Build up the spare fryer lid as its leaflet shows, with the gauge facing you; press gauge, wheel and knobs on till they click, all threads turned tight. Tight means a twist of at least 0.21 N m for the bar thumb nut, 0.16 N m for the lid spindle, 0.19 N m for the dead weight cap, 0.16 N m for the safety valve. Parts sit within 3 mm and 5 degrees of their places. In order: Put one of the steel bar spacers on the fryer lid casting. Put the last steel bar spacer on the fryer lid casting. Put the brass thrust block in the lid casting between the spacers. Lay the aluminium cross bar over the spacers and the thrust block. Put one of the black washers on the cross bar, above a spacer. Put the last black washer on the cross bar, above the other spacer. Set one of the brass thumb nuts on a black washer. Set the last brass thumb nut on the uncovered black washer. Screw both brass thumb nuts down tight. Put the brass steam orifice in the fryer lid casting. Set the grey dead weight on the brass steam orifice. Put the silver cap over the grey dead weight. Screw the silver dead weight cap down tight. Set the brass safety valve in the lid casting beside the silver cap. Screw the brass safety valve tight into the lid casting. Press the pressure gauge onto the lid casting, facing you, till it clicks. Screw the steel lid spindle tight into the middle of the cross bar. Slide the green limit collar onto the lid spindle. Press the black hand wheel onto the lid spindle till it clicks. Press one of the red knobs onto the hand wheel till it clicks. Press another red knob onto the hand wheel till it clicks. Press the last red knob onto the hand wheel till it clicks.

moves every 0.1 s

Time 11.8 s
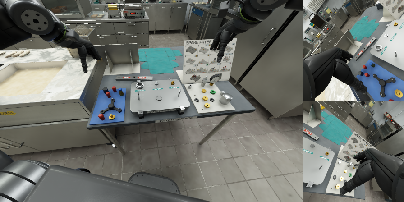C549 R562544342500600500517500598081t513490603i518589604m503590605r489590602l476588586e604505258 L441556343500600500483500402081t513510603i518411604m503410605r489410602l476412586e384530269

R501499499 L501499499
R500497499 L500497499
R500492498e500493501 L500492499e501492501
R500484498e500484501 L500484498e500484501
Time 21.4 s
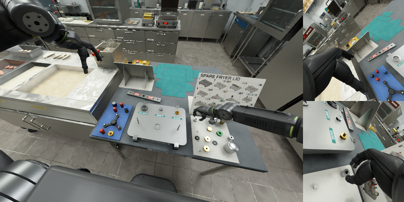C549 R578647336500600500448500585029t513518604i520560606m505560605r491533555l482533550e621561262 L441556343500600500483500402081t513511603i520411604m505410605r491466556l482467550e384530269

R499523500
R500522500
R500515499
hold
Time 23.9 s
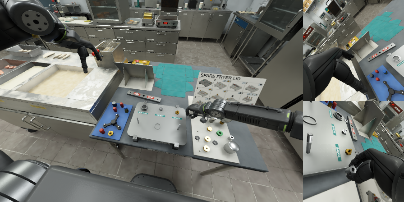C549 R561639335500600500443500582014t513526604i520552605m506553605r492534549l482534544e618559266 L441556343500600499483499402081t513511603i520411604m505410605r491466556l482467550e384530269

R439484493500494500500
R440484492500494500500r500501499l500501499e481501524
R440485492500494501500e478499526
R440484492500494501500
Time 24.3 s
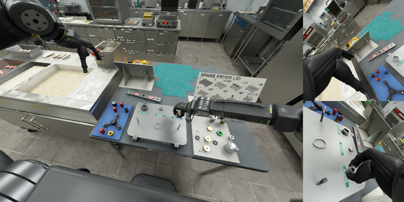C549 R540634332500600500437500578014t513526604i520552605m506553605r492535548l482535543e612560274 L441556343500600499483499402081t513511603i520411604m505410605r491466556l482467550e384530268

R440484493500494501500
R440484492500494500500r500501499
R440484492500495500500
R440484492500495500500e464497527
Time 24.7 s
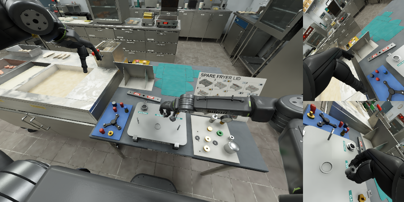C549 R519628330501600500432501573014t513526604i520552605m506553605r492536547l482535543e602560283 L441556343500600500483499402081t513511603i520411604m505410605r491466556l482467550e384530268

R440484493501495501500e461496526
R441484493501494501500
R441484493500494501500
R441484492500494501500
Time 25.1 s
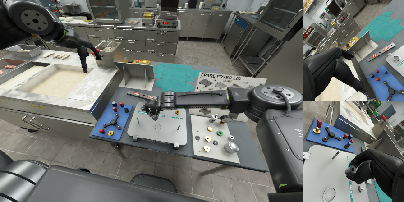C549 R498623328500600500427500568014t513526604i520552605m506553605r492536547l482535543e587559292 L441556343500600500483500402081t513511603i520411604m505410605r491466556l482467550e384530268

R443486492500494500500
R453498493501495500500
R466510495e468508508
R482513497
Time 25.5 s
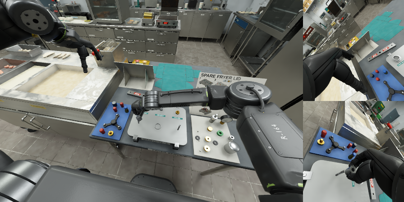C549 R482623326501600500424501564014t513526604i520552605m506553605r492536547l482535543e573560297 L442556343500600500483500402081t513511603i520411604m505410605r491466556l482467550e385529268

hold
R500502498
hold
hold
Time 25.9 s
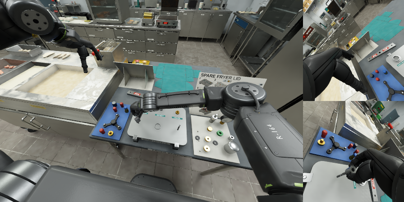C549 R481625326500600500424500564014t513526604i520552605m506553605r492536547l482535543e571561297 L442556343500600500483500402081t513511603i520411604m505410605r491466556l482467550e385529268

hold
hold
hold
R502499499
hold
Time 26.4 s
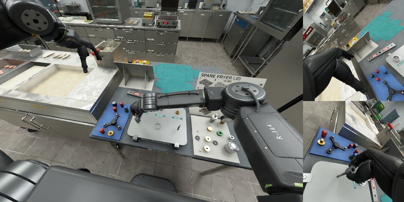C549 R481625326500600500424500564014t513526604i520552605m506553605r492536547l482535543e571561297 L441556343500600500483500402081t513511603i520411604m505410605r491466556l482467550e385529268

hold
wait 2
R500500498
R500501498
R500503497
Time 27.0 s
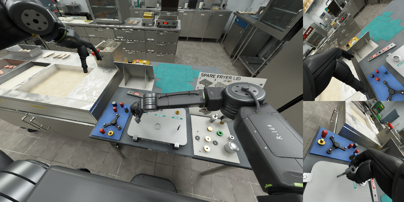C549 R481625326500600500424500564014t513526604i520552605m506553605r492536547l482535543e571561297 L441556343500600500483500402081t513511603i520411604m505410605r491466556l482467550e385529268

R500505498
R500505498
R501506499
R501506499
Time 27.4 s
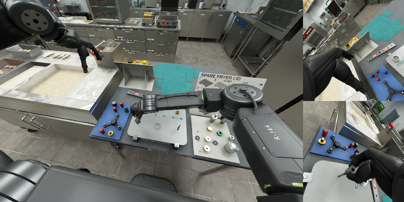C549 R481627325500600500424500564014t513526604i520552605m506553605r492536547l482535543e571563297 L441556343500600500483500402081t513511603i520411604m505410605r491466556l482467550e385529268

R501505499
R501503499
hold
hold
hold
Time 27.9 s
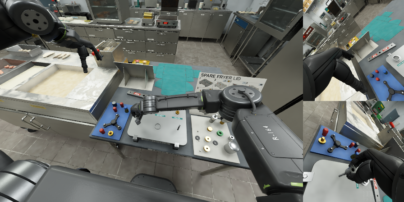C549 R481629325500600500424500564014t513526604i520552605m506553605r492536547l482535543e571564297 L441556343500600500483500402081t513511603i520411604m505410605r491466556l482467550e385529268

R501509498
R501518498
R501525498
R501527499
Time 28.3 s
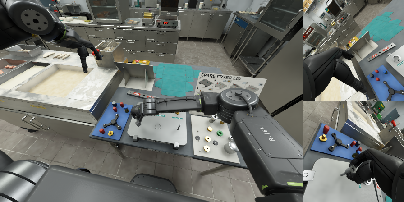C549 R481634325500600500424500564014t513526604i520552605m506553605r492536547l482535543e570567296 L441556343500600500483500402081t513511603i520411604m505410605r491466556l482467550e385529268

R501526499
R501523498
R500517498
R500511498e497505499
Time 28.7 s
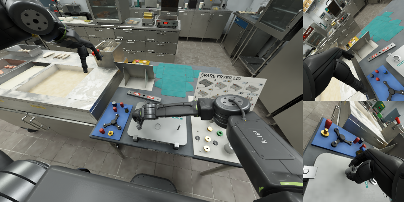C549 R481641326500600500424500564014t513526604i520552605m506553605r492536547l482535543e569573295 L442556343500600500483500402081t513511603i520411604m505410605r491466556l482467550e385529268

hold
R501502498
hold
hold
